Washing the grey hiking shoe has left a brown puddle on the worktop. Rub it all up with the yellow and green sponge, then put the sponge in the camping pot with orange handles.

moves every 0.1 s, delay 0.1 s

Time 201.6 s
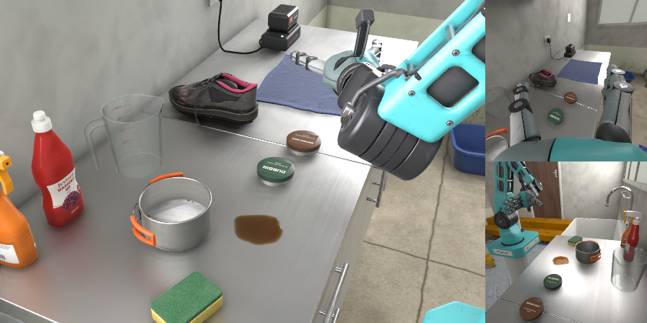C535 R534576428495512599600502505106t500436622i519562623m500562623r481562623

hold
R495502500499497498500t500503500i500496500m500496500r500496500
R487505500498492496500t500507500i500493500m500493500r500493500
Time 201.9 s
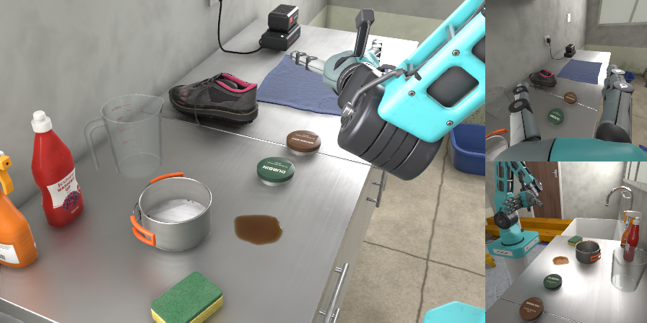C535 R533577428494512599600502506106t500436622i519562623m500562623r481562623

R480508499498487494500t500510500i500490500m500490500r500490500
R476510498498484493500t500511499i500490499m500490499r500490499
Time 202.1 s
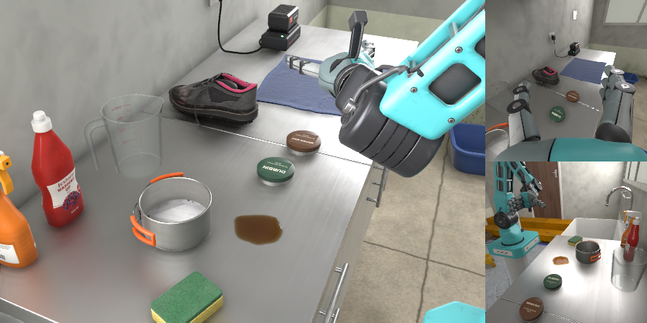C535 R530578428488514598599498513102t500441622i519557624m500557624r481557624

R475511497497483492500t500510499i500491499m500491499r500491499
R475512496497482491500i500496500m500496500r500496500
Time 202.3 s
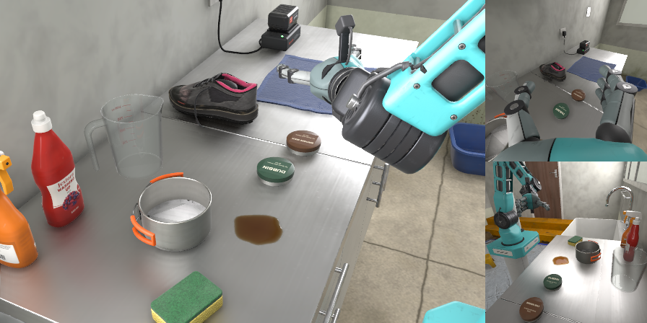C535 R524580428477517596597493525089t500447622i519551623m500551623r481551623

R476512495497483491500t500500501
R476513493497483492500t500503502i500496501m500496501r500496501
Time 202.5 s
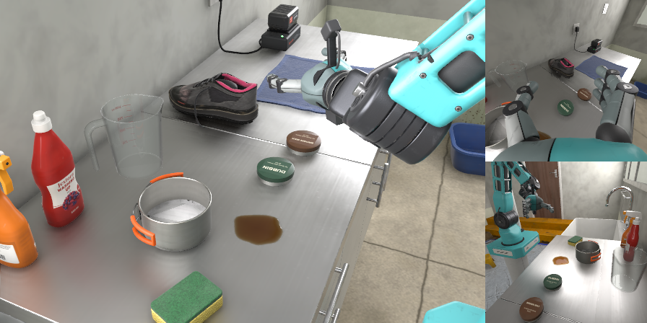C535 R519583427466521592592487537083t500451622i519548623m500548623r481548623

R477513492496483492500t500496500i500498500m500498500r500498500
R478514491496482492500t500501499i500499500m500499500r500499500
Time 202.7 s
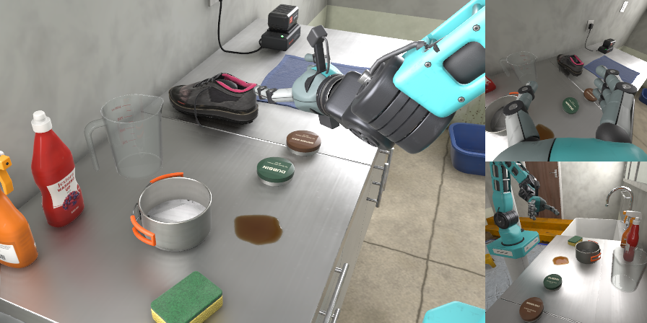C535 R514586425457525587586483548083t500450623i519547624m500547624r481547624

R479514489497482492500t500504500i500499500m500499500r500499500
R479515488497482492500t500514500i500494500m500494500r500494500
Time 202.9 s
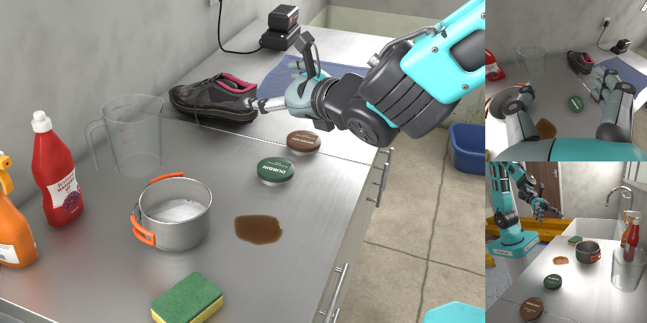C535 R509589423447530580578479559082t500449622i519546623m500546623r481546623

R479516487497482491500t500501500i500501500m500501500r500501500
R481516486497482491500t500499499
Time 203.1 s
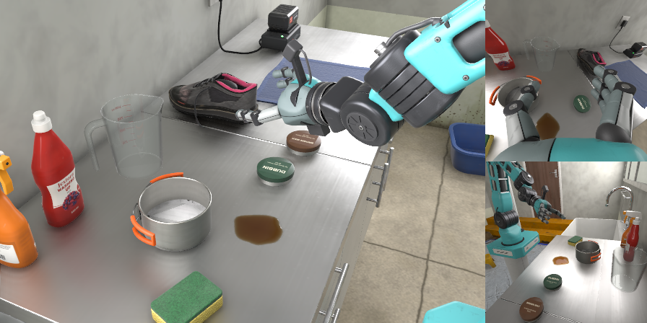C535 R504592420440535572568476569074t500455623i519544624m500544624r481544624

R482516484496482491500
R483516483496483492500
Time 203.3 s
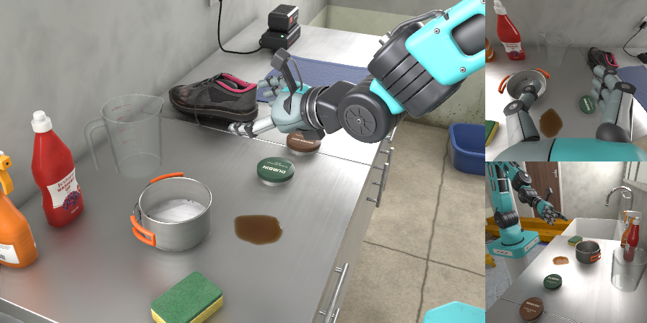C535 R500595417434540563557473577078t500454622i519546624m500546624r481546624

R483516483497482492500
R484517482497482492500
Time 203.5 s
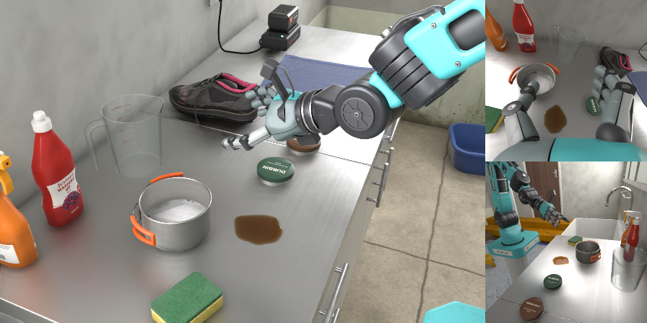C535 R496599413429546554546472584080t500452622i519547624m500547624r481547624

R486516481497482492500
R487516481497483492500
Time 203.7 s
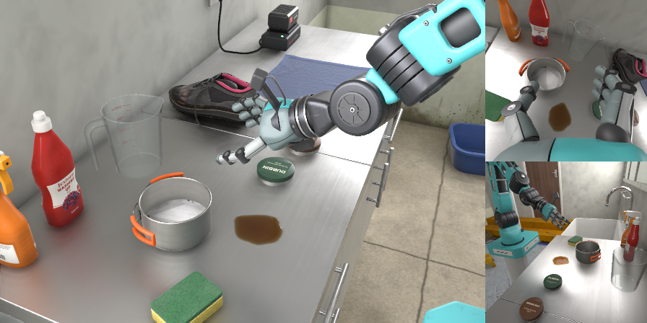C535 R493603409426551543533471590080t500452622i519547624m500547624r481547624

R488517481497483491500
R488517480496483491500
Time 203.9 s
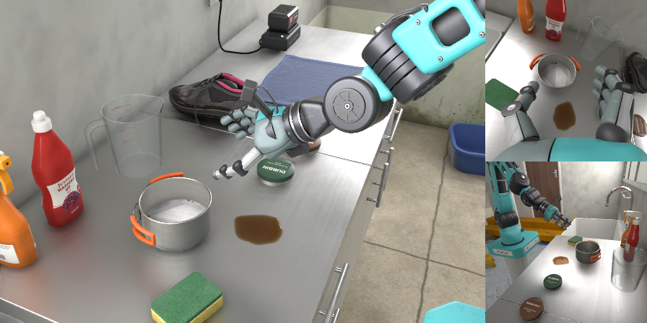C535 R490606405424557533519472594080t500452622i519547624m500547624r481547624

R489517479496482491500
R490516479497482492500
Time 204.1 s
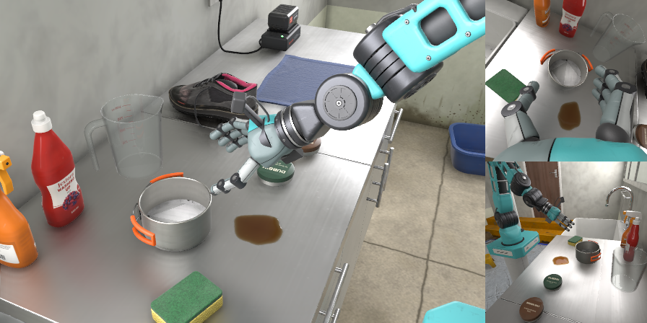C535 R488610401425563521505474596080t500452622i519547624m500547624r481547624

R491516479497483492500
R491516479497483492500
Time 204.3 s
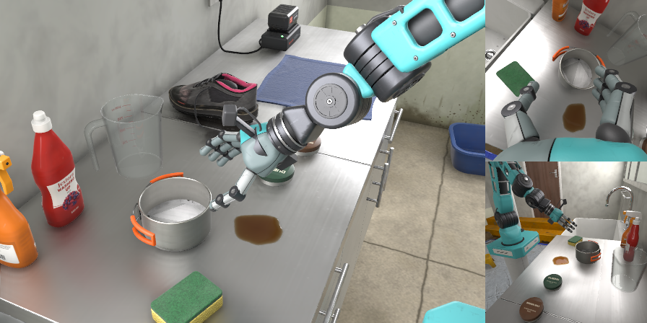C535 R486613397426566513494475597080t500452622i519547624m500547624r481547624

R492517478497483492500
R492517478497483492500
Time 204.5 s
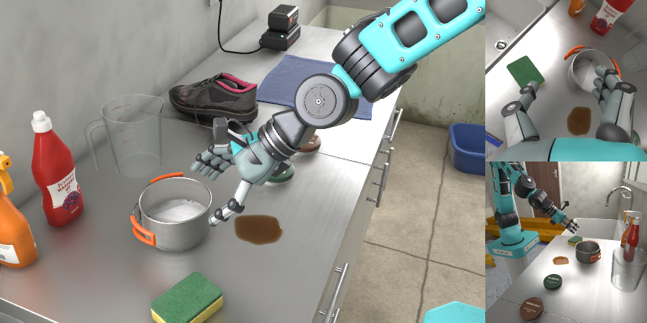C535 R484617391430572500477478595080t500452622i519547624m500547624r481547624

R492516478497483492500
R492516478497483491500
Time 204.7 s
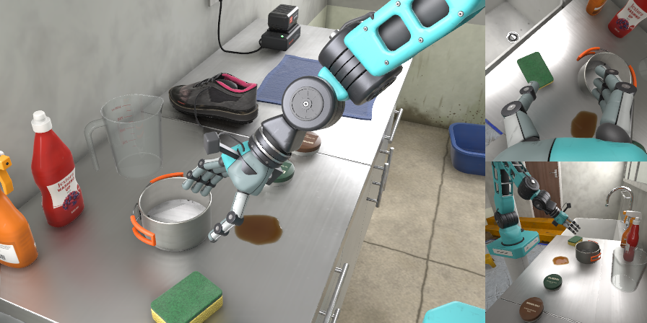C535 R482621386435576490465482592080t500452622i519547624m500547624r481547624

R493516478496483491500
R493516478496482491500
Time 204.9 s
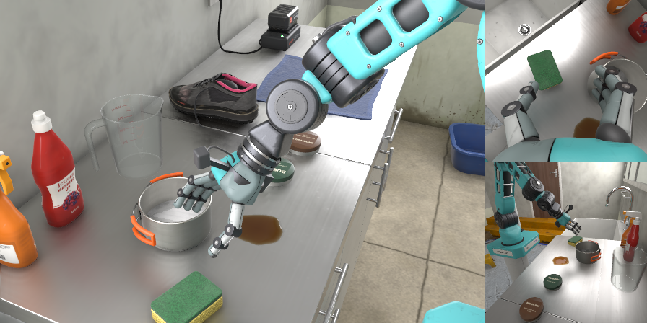C535 R481624381442579481452487587080t500452622i519547624m500547624r481547624

R493516479497483492500
R492515479498485493500
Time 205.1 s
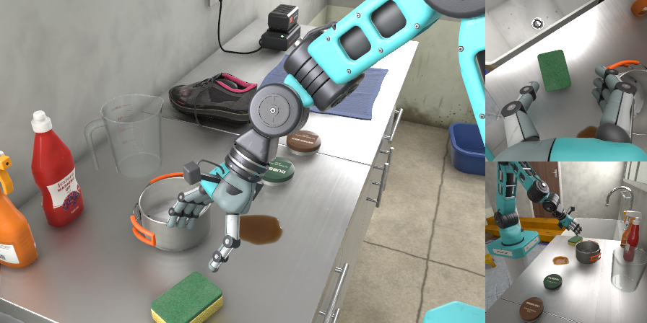C535 R480628376451582471441493580080t500452622i519547624m500547624r481547624

R494512483498488494500
R496509488498491495500
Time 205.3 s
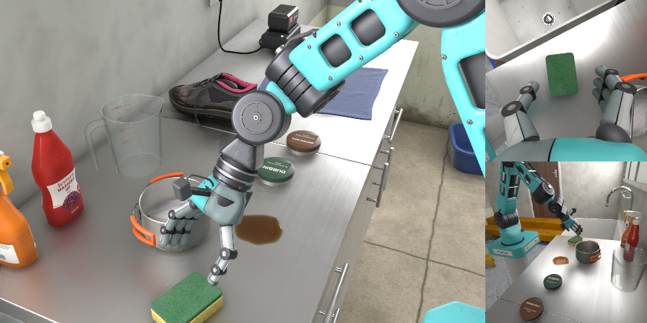C535 R478631372458584465432497573080t500452622i519547624m500547624r481547624

R498505494499494497500
R499502497
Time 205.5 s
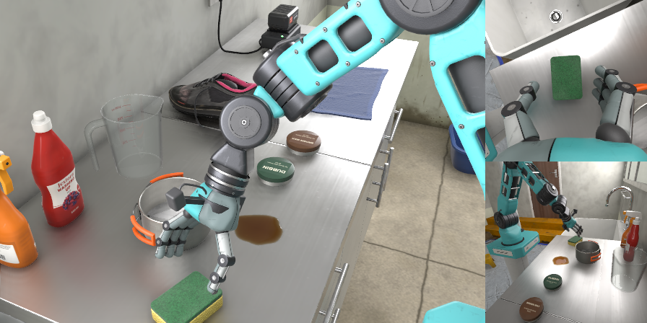C535 R478633370463585462428500569080t500452622i519547624m500547624r481547624

hold
hold
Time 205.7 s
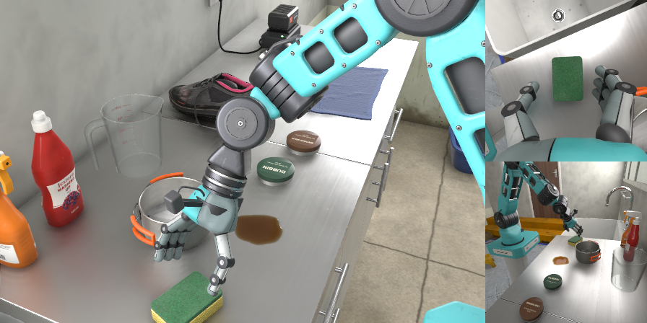C535 R477633369464585462427500568080t500452622i519547624m500547624r481547624

R499501500
R497507498
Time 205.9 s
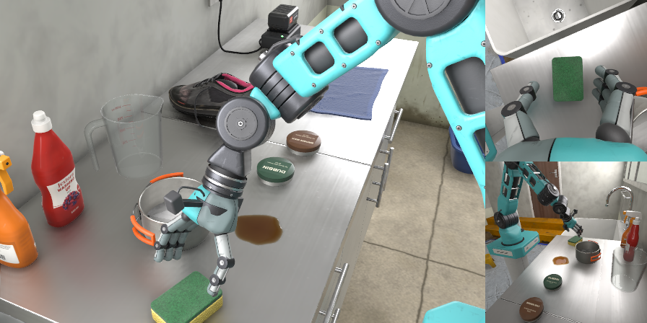C535 R477633369464585462427500568080t500452622i519547624m500547624r481547624

R495514495
R493521493500501500500
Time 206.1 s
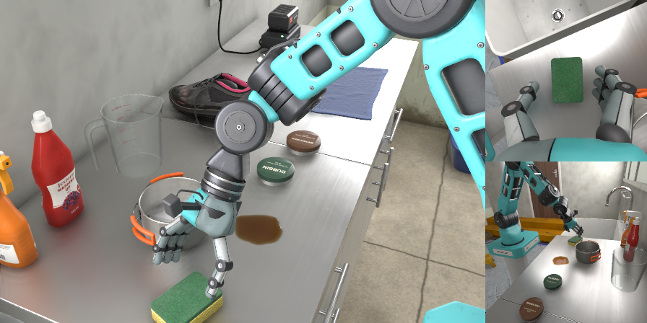C535 R477634369464585462427500569080t500452622i519547624m500547624r481547624

R492524492
R492523493
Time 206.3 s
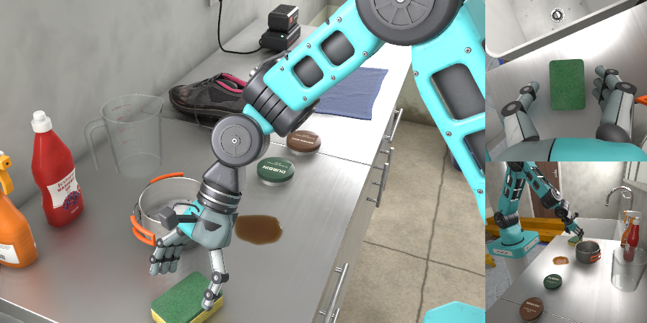C535 R475639367464585462428500569080t500452622i519547624m500547624r481547624

R494519494
R495514495500501500500
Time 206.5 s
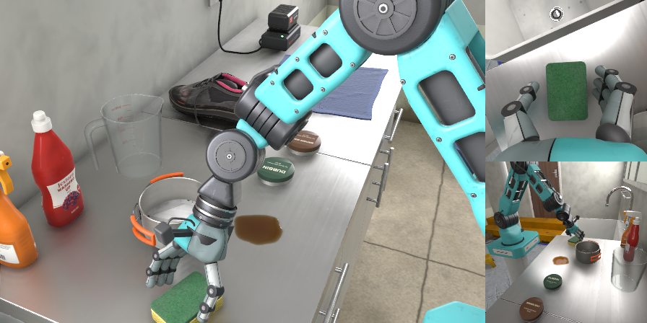C535 R473644366464585462428500569080t500452622i519547624m500547624r481547624

R497509497
R499504499
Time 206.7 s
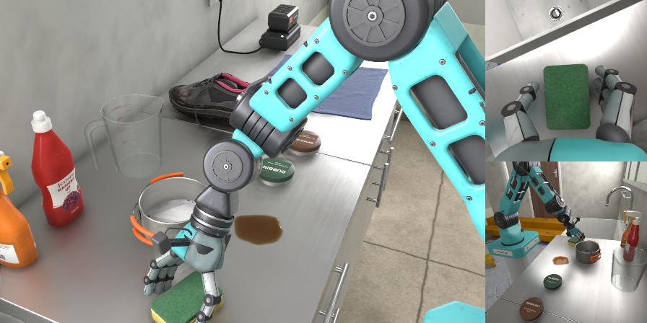C535 R472647365464585462428500570080t500452622i519547624m500547624r481547624

hold
hold
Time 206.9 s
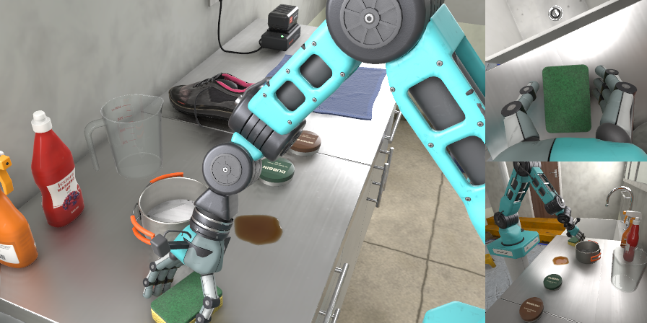C535 R472647365463585462428500570080t500452622i519547624m500547624r481547624

Rt500503500i500499500m500499500r500499500
Rt500506500i500496500m500496500r500496500
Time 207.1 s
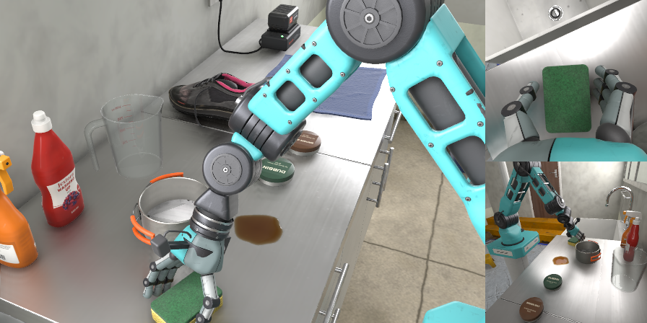C535 R472647365463585462428500570080t500452622i519547624m500547624r481547624

Rt500510500i500492500m500492500r500492500
Rt500511500i500490500m500490500r500490500
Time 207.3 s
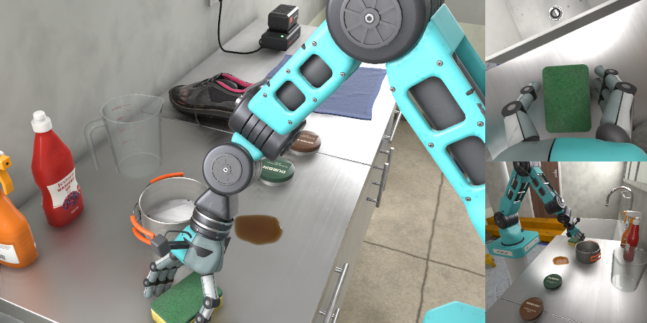C535 R472647365463585462428500570076t500455622i519545623m500545623r481545623

Ri500489500m500489500r500489500
Rt500506500i500496500m500496500r500496500
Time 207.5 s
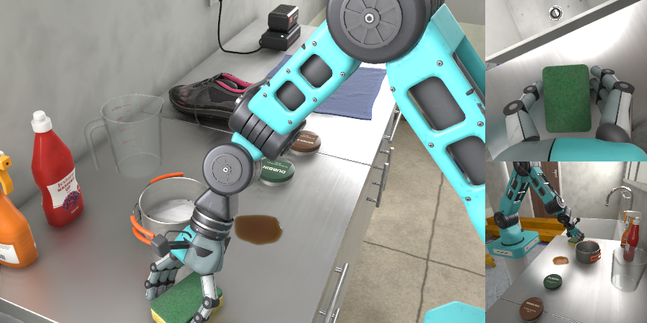C535 R472647365463585462428500570064t500461622i519539623m500539623r481539623

Rt500505500i500495500m500495500r500496500
Rt500499500i500498499m500498499
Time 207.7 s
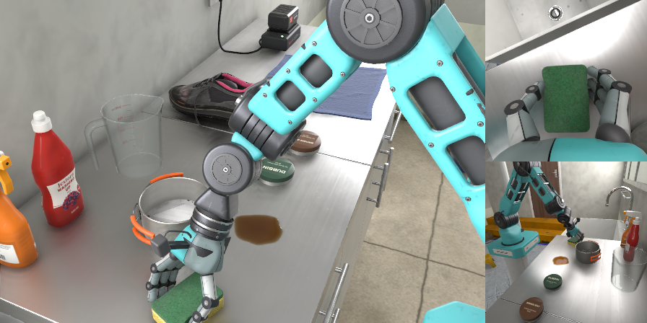C535 R472647365463585462428500570060t500462622i519536623m500536623r481537624

Rt500510499i500491499m500491499r500491499
Rt500522496i500485498m500485498r500484498
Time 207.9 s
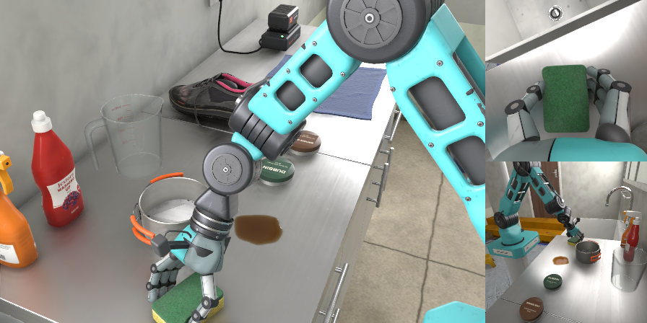C535 R472647365463585462428500570059t500462622i519534623m500535623r481536623

R500499500500501500500t500526495i500484498m500484498r500483498
R501492502500505501500t500521495i500487498m500486498r500485498
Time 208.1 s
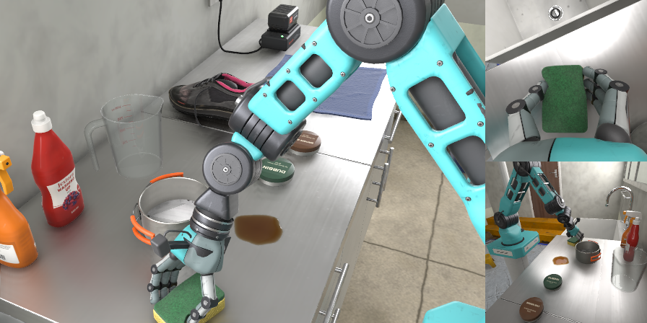C535 R472647365463585462429500570046t500469621i519527622m500529623r481530623

R504484506500509501500t500512497i500491499m500489499
R507478511500514500500t500506499i500494500r500490499
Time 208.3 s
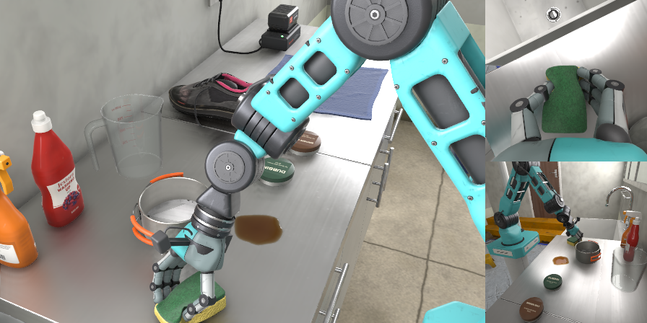C535 R473645365461585464432500573034t500476620i519521622m500524622r481525623

R509476516500517500500t500503500m500494500r500492499
R513480521500518500500t500502500i500498500r500494499
